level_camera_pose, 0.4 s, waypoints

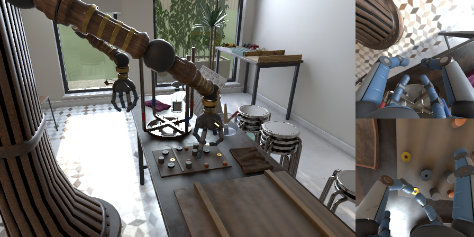R 157 660 1171, 0 100 0, -91 0 41, 14, tips 0 -17 162, 130 0 170, 0 17 162, -128 0 170. L -306 576 1464, 0 100 0, -51 0 86, 52, tips 0 36 179, 36 0 179, 0 -35 179, -36 0 179. Base. Camera 685, 0 40 92, 100 -1 0
R539665543500600500409500541014t500500500i500500500m500500500r500500500 L424644616500600500449500586052t500500500i500500500m500500500r500500500 B500500500

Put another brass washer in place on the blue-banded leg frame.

R539661543500600500408500540000t500502499i496500503m500497498r507500504
